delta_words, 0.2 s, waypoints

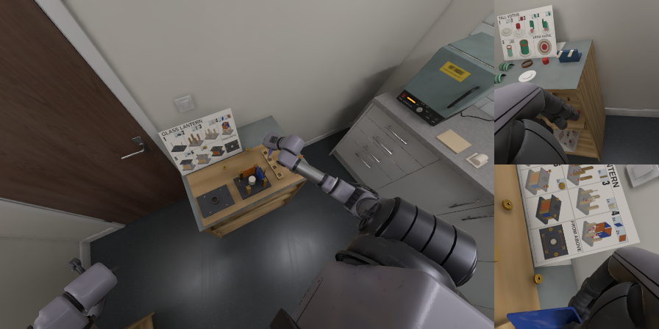R 131 746 501, 20 90 38, -88 -1 48, 0, tips 14 40 124, 21 52 125, 5 52 125, -12 42 56, -27 38 52. L -479 663 -105, -25 94 23, 53 -7 84, 96, tips 15 12 123, 26 -105 124, 5 -106 125, -16 -106 122, -40 -102 103. Base. Camera 1822, 0 88 47, 100 0 0

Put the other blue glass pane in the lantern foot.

R left 40 up 8 near 47 ccw 17t503521491i499488495m500489494r500501500l500500500 L right 0 B500500500
